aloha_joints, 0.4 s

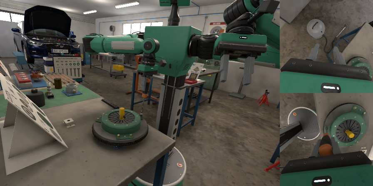R joints 83 7 -88 114 -96 95 17, 388 80 238, 1 -1 -100, 100 -1 1, 29. L joints 64 81 -45 126 71 -97 -116, 502 456 384, 43 21 -88, 42 -91 0, 45. Torso joints 731. Base. Camera 948 489 445, -74 -59 -33, -64 76 9
[1.120, 1.415, -0.781, 2.199, 1.245, -1.688, -2.029, 0.41, 1.452, 0.123, -1.534, 1.984, -1.675, 1.651, 0.290, 0.26, 0.731, 0.000, 0.000, 0.000]

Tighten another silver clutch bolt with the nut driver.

[1.119, 1.416, -0.781, 2.199, 1.245, -1.688, -2.029, 0.41, 1.419, 0.128, -1.503, 1.983, -1.703, 1.680, 1.155, 0.00, 0.731, 0.000, 0.000, 0.000]
